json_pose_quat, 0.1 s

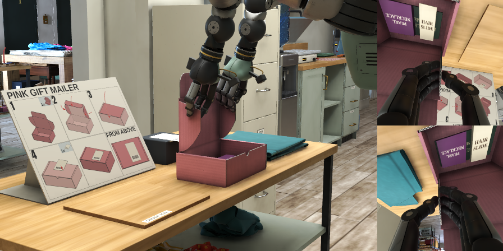R 548 -96 190, 33 -6 -94, 17 99 0, 0, tips 0 -9 145, 23 7 147, 0 7 146, -23 6 146. L 550 102 195, 34 4 -94, -12 99 0, 0, tips 0 9 145, 23 -8 146, 0 -7 146, -23 -6 146. Camera -315 1409 433, 55 -82 -18, -83 -56 0
{"right": {"position": [0.548, -0.096, 0.190], "rotation": [0.170, 0.082, 0.982, -0.016], "gripper": 0.000, "thumb": [0.000, -0.009, 0.145], "index": [0.023, 0.007, 0.147], "middle": [0.000, 0.007, 0.146], "ring": [-0.023, 0.006, 0.146]}, "left": {"position": [0.550, 0.102, 0.195], "rotation": [0.173, -0.059, 0.983, 0.010], "gripper": 0.000, "thumb": [0.000, 0.009, 0.145], "index": [0.023, -0.008, 0.146], "middle": [0.000, -0.007, 0.146], "ring": [-0.023, -0.006, 0.146]}}

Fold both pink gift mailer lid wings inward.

{"right": {"position": [0.549, -0.087, 0.190], "rotation": [0.170, 0.162, 0.972, -0.032], "thumb": [0.000, 0.000, 0.141], "index": [0.023, 0.004, 0.145], "middle": [0.000, 0.003, 0.145], "ring": [-0.023, 0.002, 0.145]}, "left": {"position": [0.551, 0.093, 0.195], "rotation": [0.171, -0.141, 0.975, 0.025], "gripper": 0.001, "thumb": [0.000, 0.000, 0.140], "index": [0.023, -0.004, 0.145], "middle": [0.000, -0.002, 0.144], "ring": [-0.023, -0.002, 0.144]}}
